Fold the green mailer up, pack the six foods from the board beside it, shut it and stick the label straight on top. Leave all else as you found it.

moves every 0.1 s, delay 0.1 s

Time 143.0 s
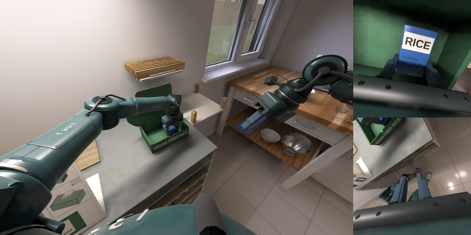C539 R559573326459591510589537528022e624540261 L493634377496600505583500556057e444556323 E512540

L499500500
hold
hold
hold
L499500500
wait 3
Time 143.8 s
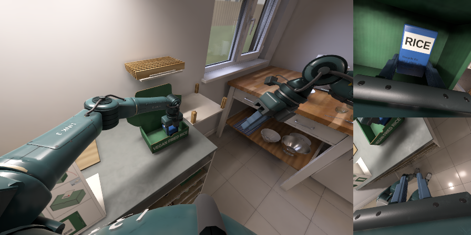C539 R559573326459591510589537528022e624540261 L493634377496600506583500556057e444556323 E512540

L500500499500500500528
hold
hold
hold
hold
hold
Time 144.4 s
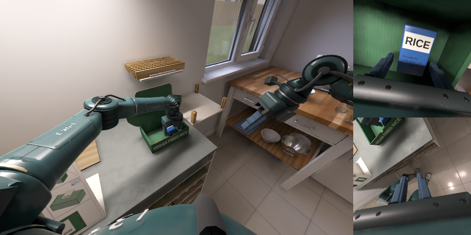C539 R559573326459591510589537528022e624540261 L493634377496600506583500556085e444556323 E512540

L500494500
L500484500
L499469499
L496456497
L485456491500499500500
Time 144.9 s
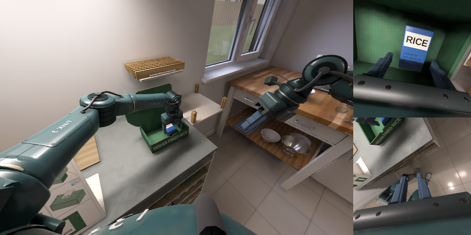C539 R559573326459591510589537528022e624540261 L493627376496600506583500556085e442552324 E512540

L468468481500498500500
L455481473500497500500
L450489470500497501500
L450492469500497501500
L451493469499497501500
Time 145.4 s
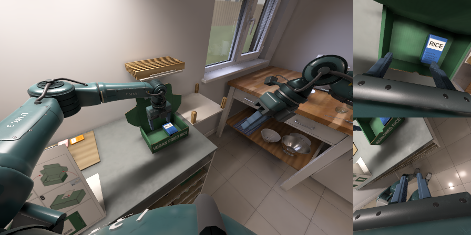C539 R559573326459591510589537528022e625540261 L476611366495600507581500559085e418542320 E512540

L450493469499497501500e452492472
L449493470500497501500e454492468
L448494471500495502500
L447495473499494502500
L445496478500492502500
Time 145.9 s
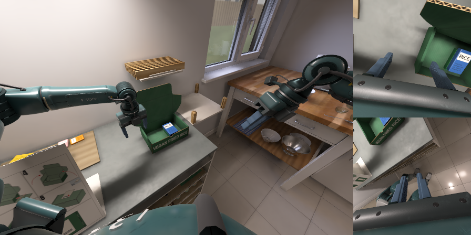C539 R559573326459591510589537528022e624540261 L449607350493599507577501564085e391538304 E512540

L443498483501489503500
L442499487501487504500
L442500490501486504500
L441501492501485504500
L440502493501484505500
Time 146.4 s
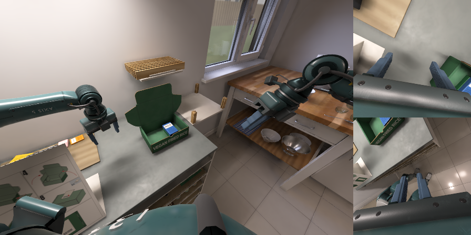C539 R559573326459591510589537528022e624540261 L418605342487599507562503578085e375540282 E512540

L441501493501484505500
L441501492501485504500
L441501492501485504500
L441501492502485504500
L441500493502485505500
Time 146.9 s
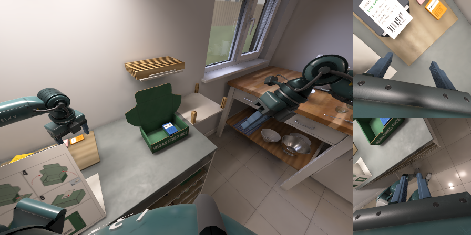C539 R559573326459591510589537528022e624540261 L386606338478597504537505593085e369542266 E512540

L441501493502484505500
L441501492502484504500
L441501492502485504500
L441500492501485505500e500503497
Re500498500 L442500492501485505500
